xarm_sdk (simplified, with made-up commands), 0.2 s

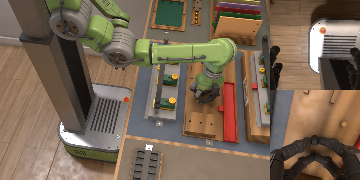R 516 -171 842, 0 1 -100, 94 34 0, 12, tips 18 -14 146, 18 14 146, -18 5 146, -18 -7 146. L 127 179 602, 0 0 -100, 0 -100 0, 126, tips 18 74 147, 18 -74 147, -18 -74 147, -18 74 147. Base. Camera 357 -750 1692, -10 55 -83, 99 17 -1
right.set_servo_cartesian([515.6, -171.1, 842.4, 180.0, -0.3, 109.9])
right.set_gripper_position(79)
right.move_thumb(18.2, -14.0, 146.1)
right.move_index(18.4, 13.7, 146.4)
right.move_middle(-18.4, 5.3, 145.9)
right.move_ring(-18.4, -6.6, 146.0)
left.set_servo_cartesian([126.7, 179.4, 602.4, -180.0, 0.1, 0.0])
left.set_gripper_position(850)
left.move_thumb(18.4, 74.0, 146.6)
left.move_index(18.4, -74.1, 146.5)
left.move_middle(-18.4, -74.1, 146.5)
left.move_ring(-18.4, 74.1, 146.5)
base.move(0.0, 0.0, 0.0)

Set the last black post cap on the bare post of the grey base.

right.set_servo_cartesian([515.4, -171.1, 846.4, 179.9, -0.3, 109.9])
right.set_gripper_position(0)
right.move_thumb(18.2, 4.4, 138.3)
right.move_index(18.4, -12.6, 133.5)
right.move_middle(-18.4, -19.1, 131.5)
right.move_ring(-18.4, 16.9, 132.5)
left.set_servo_cartesian([126.8, 179.4, 602.4, -180.0, 0.0, 0.0])
